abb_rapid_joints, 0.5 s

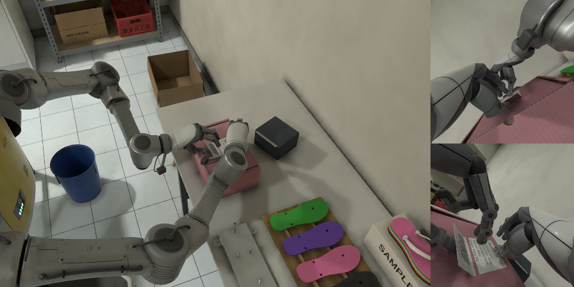R joints 69 14 -83 59 11 8 63, 730 235 126, 23 57 -79, 30 73 61, 20, tips 16 32 134, 25 69 136, 7 69 135, -11 43 71. L joints 39 52 -76 115 -36 -81 105, 644 204 126, 73 10 -68, -67 -11 -74, 21, tips 15 -31 134, 25 -68 135, 7 -68 135, -11 -44 71. Torso joints 721. Base. Camera 489 -622 1063, 13 66 -74, 98 -20 0
T_ROB_R: MoveAbsJ [69.1,13.9,-82.7,59.1,11.5,8.2,62.6], vmax, fine, tool0;
T_ROB_R: g_MoveTo 20.1;
T_ROB_R: Set_thumb [15.6,32.5,134.1];
T_ROB_R: Set_index [25.5,68.8,135.7];
T_ROB_R: Set_middle [6.9,68.8,135.5];
T_ROB_R: Set_ring [-10.7,43.2,70.9];
T_ROB_L: MoveAbsJ [39.1,51.9,-76.0,115.3,-36.2,-81.5,105.3], vmax, fine, tool0;
T_ROB_L: g_MoveTo 20.7;
T_ROB_L: Set_thumb [15.3,-30.7,133.7];
T_ROB_L: Set_index [25.4,-67.6,135.4];
T_ROB_L: Set_middle [7.1,-67.6,134.9];
T_ROB_L: Set_ring [-10.6,-43.6,70.8];
Set_torso [720.6];
Set_base [0.0,0.0,0.0];

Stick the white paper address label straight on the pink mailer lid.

T_ROB_R: MoveAbsJ [68.9,13.9,-82.6,58.9,11.4,8.4,62.3], vmax, fine, tool0;
T_ROB_R: g_MoveTo 28.0;
T_ROB_R: Set_thumb [13.7,24.3,135.5];
T_ROB_R: Set_index [25.5,69.0,135.7];
T_ROB_R: Set_middle [6.9,68.4,135.6];
T_ROB_R: Set_ring [-10.7,43.2,71.0];
T_ROB_L: MoveAbsJ [45.8,53.6,-71.0,120.5,-5.9,-82.8,96.4], vmax, fine, tool0;
T_ROB_L: g_MoveTo 54.0;
T_ROB_L: Set_thumb [12.4,-10.9,132.5];
T_ROB_L: Set_index [25.4,-81.5,135.4];
T_ROB_L: Set_middle [7.1,-81.5,135.1];
T_ROB_L: Set_ring [-10.6,-43.6,71.5];
